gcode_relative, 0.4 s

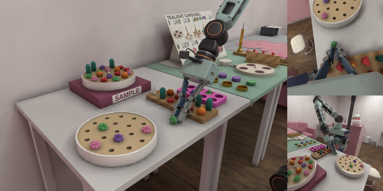R 402 253 25, 0 58 -81, 100 0 0, 11. Camera 3 754 377, 68 -60 -41, -67 -74 -2

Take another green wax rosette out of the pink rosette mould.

G91 G1 X0.3 Y-0.3 Z0.1 A0.3 B-0.2 C0.0 S37.0
